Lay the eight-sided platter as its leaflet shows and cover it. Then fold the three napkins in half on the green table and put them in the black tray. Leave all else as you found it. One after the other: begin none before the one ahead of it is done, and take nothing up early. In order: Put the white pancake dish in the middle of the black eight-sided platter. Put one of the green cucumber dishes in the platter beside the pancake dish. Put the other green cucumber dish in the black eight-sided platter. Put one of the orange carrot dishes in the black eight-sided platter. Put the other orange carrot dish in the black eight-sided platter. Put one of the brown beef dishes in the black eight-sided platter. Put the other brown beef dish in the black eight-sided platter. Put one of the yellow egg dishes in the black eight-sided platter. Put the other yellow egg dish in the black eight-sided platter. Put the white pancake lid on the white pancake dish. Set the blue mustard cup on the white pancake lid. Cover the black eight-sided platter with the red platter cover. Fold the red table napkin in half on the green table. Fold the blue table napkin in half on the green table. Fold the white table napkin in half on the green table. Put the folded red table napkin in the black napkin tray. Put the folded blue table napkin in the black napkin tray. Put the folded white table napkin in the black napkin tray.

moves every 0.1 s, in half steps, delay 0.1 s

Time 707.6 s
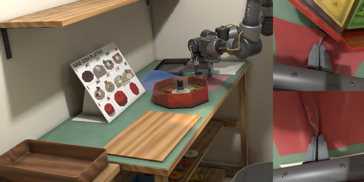C518 R580669807499600500410499543002e657608815 L561669767500600500410500543002e608606706

R499502503 L497502499
R499496503500500500500 L497496499503500501500
R499486503499500503500 L498488501504498503500
R500478500498500505500 L498478501505498504500
R502470499499500507500 L500470500506500503500
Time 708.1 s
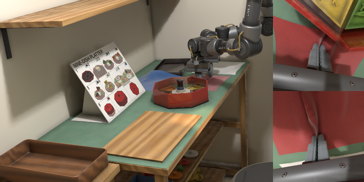C518 R580668807499600500410499543002e658608815 L561668767499600501410499543002e608606705

R500466500499500507500 L499464498507500505500
R495462503500500509500 L497462502508500507500
R491462505499500510500 L491462505508500507500
R489460509501500513500 L487460510509500508500
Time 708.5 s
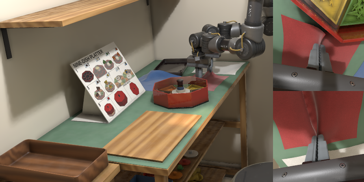C518 R580661808493600499410494543002e660608815 L560661767495600506410493542002e611607702

R485458511500500516500 L484458512512500509500
R480456514501500518500 L479456512513500511500
R476454514499500519500 L478454514514500513500
R475454516501500518500 L476454514514500513500
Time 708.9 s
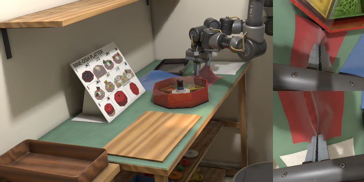C518 R577652809483599499411485543002e663608815 L557652769489598514410484541002e612607702

R477456515501500518500 L476456514514500513500
R478460514501500518500 L477460513513500511500
R482466513500500516500 L482464513512500509500
R487474510500500512500 L487474510508500507500
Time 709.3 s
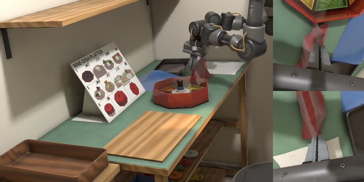C518 R572643813470596499414474543002e664607815 L552643772481595523412472539002e612607701

R492484507499500507500 L491484505506500506500
R495492503
hold
L500500500
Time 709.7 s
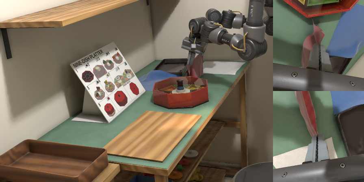C518 R570639814465594499415469543002e664607812 L550639773477593528414467538002e612607701

hold
hold
hold
hold
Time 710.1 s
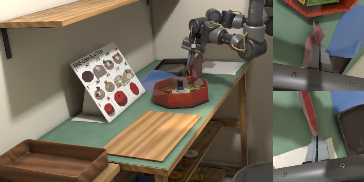C518 R570639814465594499415469543002e664607813 L551639774477593528414467538002e612607701

hold
hold
hold
hold
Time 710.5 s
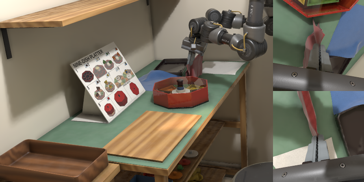C518 R570639814465594499415469543002e664607813 L550639773477593528414467538002e612607701

hold
hold
R503502498 L503502498
R510504497 L509504495
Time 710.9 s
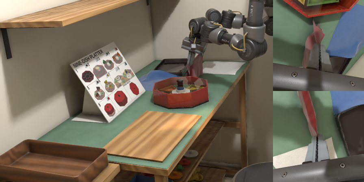C518 R570639814465594499415469543002e664607813 L550639773477593528414467538002e612607701

R518508492 L517508490
R525512488498500501500 L525512488
R532514487497500502500 L531516485503500501500
R534516483497500502500 L535516485
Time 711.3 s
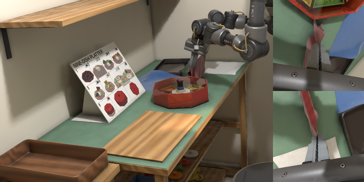C518 R573641812465594498415469543002e668607814 L554641772477593528414467538002e614607698

R534518483497500502500 L536518482
R533520486 L535520485502500499500
R533522486497500502500 L531524485502500499500
R532524487497500502500 L532524487503500501500
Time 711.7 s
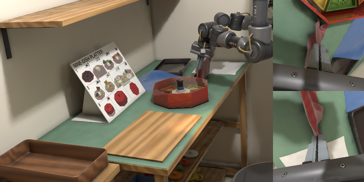C518 R580645809464593496416469544002e676606812 L561645768477593530413467537002e617608690

R531526485495500503500 L529526486503500501500
R529526486497498502500e534490488 L530528483503500501500
R529528486497498502500e535490492 L529528486503500501500
R528528489e533490489 L527528487503500501500e509496467
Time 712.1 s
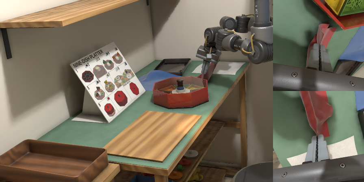C518 R586650806462592493416469544002e684604810 L568650765476592531414465537002e619607682

R529528486496500500500e530490481 L528528489e517496472
R529526486496500500500e529490491 L529528486503500501500e512496473
R530526488497500502500e530490492 L529526486503502501500e506494469
R529526486497500502500e528488489 L527524487e510494474
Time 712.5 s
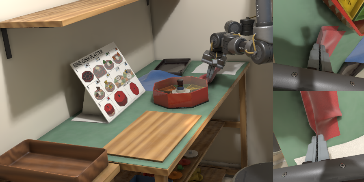C518 R592656803462592490416470545002e690602808 L573656763476591533414464536002e620606676

R529524486496498500500e526490492 L527522487503500498500e512494477
R527524487496498500500 L529524486e515494478
R530524488496500500500 L529524486e514496480
R530522488496500500500 L527522487502502499500e515496482
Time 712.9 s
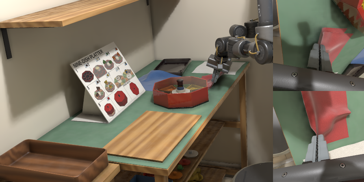C518 R598661800461591487416470545002e695600806 L579661760477591535414464536002e622605671

R527520487 L525520488e514496483
R522518490497498499500 L521518488502500499500e513494486
R515514494497500499500 L514514492e508496491
R510510497 L509508495502500499500
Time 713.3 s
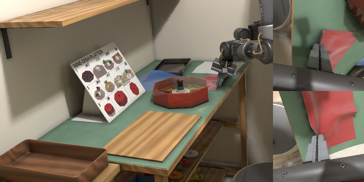C518 R603665798461591485415472545002e700598805 L584665758477591536414464536002e625604668

L505504497
hold
hold
hold
R504502500502498495500 L503502498493500495500
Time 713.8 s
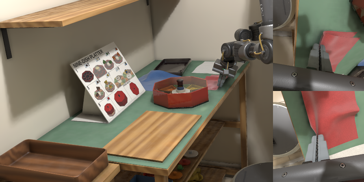C518 R604666797462591484416472546002e700598805 L585666758478590537414464536002e626604667

R510506497504498486500 L507506496486500492500
R511508496505500481500 L509508495482500489500
R511506496505500481500 L509508495485502490500
R506502499505500488500 L504504495489502492500
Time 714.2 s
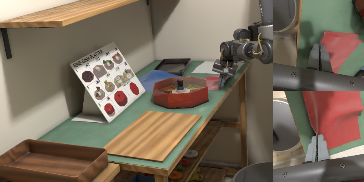C518 R605667797467593486414476545002e698599805 L586667757481593531412470538002e626605670

hold
hold
R500500500 L502500499
hold
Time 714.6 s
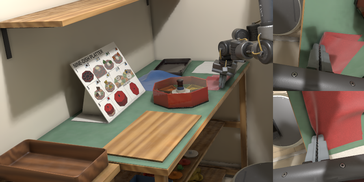C518 R606667797474596488412481544002e697600807 L587667757486596525412476540002e626605672

hold
R500500500
hold
R500500500500500500510 L500500500500500500504
R500500500500500500504
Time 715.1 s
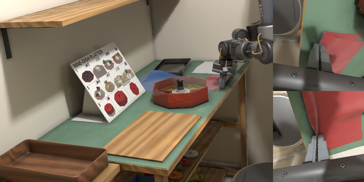C518 R606667797474596488412481544002e697600807 L587667756486596525412476540002e626605672

R500498500500500500508 L499498498500500500507
hold
R499496498500500500506 L500496500500500500509
hold
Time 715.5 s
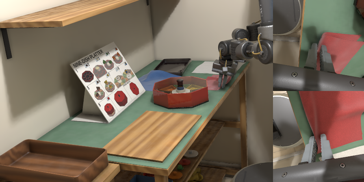C518 R606667797474596488412481544012e697600807 L587667756486596525412476540015e626605672

R498496501500498500515 L500496500500498500509
R498496501 L500496500
R500490500500500500504 L502490499500500500505
R501484497 L502484499
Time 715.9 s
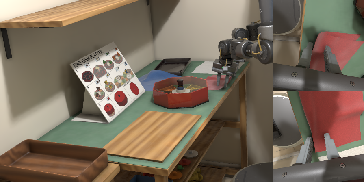C518 R606666797474596488412481543031e697600807 L587666756486596525411476540031e626605672

R502476499 L502476499
R500466500 L500466500
R494458501500500500506 L494458501500500500505
R481454506 L481454506501500502500
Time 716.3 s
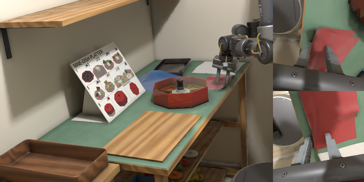C518 R606660796474596488412481544037e698599808 L587660756486596525411476540036e625605671

R461450513503500501509 L463452512501500502509
R442448519506502503500 L444448518499498503500
R427450525506502503507 L433450524497498504508
R419456527505500502500 L420452529498500505500
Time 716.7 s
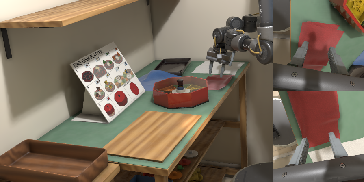C518 R597650799472596491413478544052e691602814 L578650758484595525412475539052e625606676

R412464519505500502503 L413462526497500504503
R410476519 L410476519497500502500
R405488519503500498500 L406486521494500501500
R402496518504500495500 L403496523494498501500
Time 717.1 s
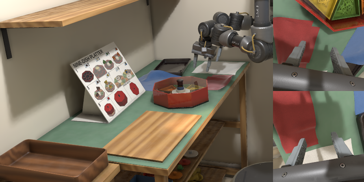C518 R579644804471596494413477543056e673607816 L561644764482596523412474540056e621608691

R398502518504502495500 L398500523494498501500
R398504518504502495500 L397504521494500501500
R406502516 L405502519494500501500
R418500514503500498500 L418500517496498500500
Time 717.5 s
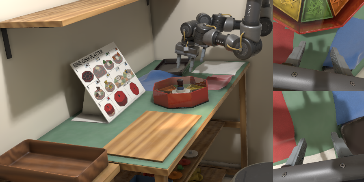C518 R559644808475597497412479543056e651607814 L540644768482597519412475541056e608606704

R434500509503500498500 L434500514496498500500
R457500508 L457500508
R475500505 L475500505
hold
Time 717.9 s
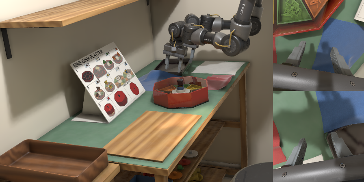C518 R547644809477597499412479543056e637605815 L529644771482597516412477541056e597603711

hold
R502500499500500500500
R500500500 L500500500
hold
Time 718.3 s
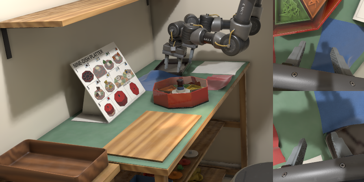C518 R546644810476597499412479543056e635604814 L528644771482597516412476540056e596603712

hold
hold
L500500500
hold
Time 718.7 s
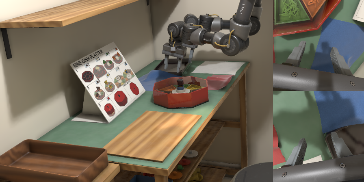C518 R546644810476597499412479543056e635604814 L528644771482597516412476540056e596603712

hold
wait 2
B502500500
B503500500
B504500500
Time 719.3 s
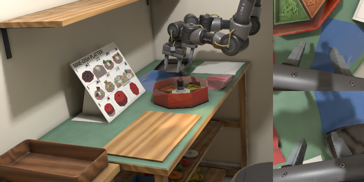C518 R546644810476597499412479543056e635604814 L527644771481597516412476540056e596603712

L498500501 B505500500
B506500500
B507500500
B508500500
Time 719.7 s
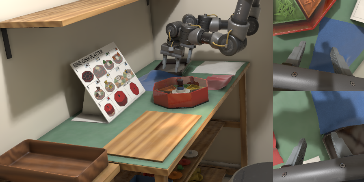C518 R544644810476597499412479543056e633604815 L525644772482597516412476540056e594603713

B509500500
B510500500
B510500500
B510500500
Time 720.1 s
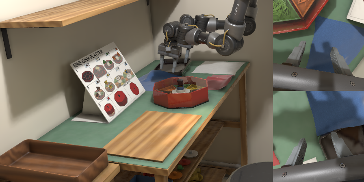C518 R540644811476597499412479543056e630604816 L522644773482597516412476540056e590603714

B511500500
B511500500
B512500500
B511500500
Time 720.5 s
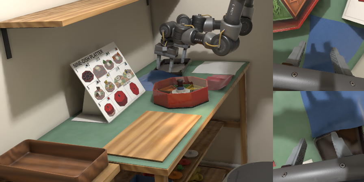C518 R536644813476597499412479543056e626604818 L517644774482597516412476540056e586603715

B511500500
B510500500
B510500500
B510500500
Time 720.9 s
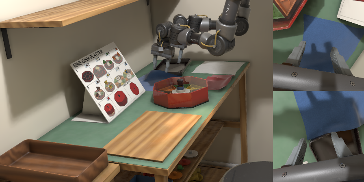C518 R531644814476597499412479543056e621604819 L513644776482597516412476540056e582603717

B510500500
B509500500
B507500500
B506500500
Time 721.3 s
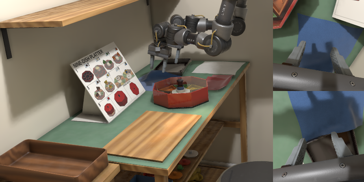C518 R528644816477597498412479543056e618604820 L509644777482597516412477540056e578603718

B505500500
B505500500
hold
B502500500
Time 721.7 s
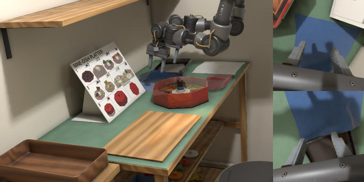C518 R526644816476597499412479543056e615604821 L507644778482597516412476540056e576603719

hold
hold
hold
hold
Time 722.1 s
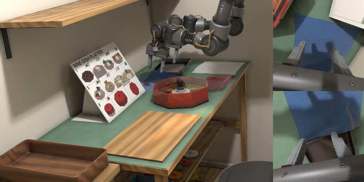C518 R526644816476597499412479543056e615604821 L507644778482597516412476540056e575603719

hold
hold
hold
hold
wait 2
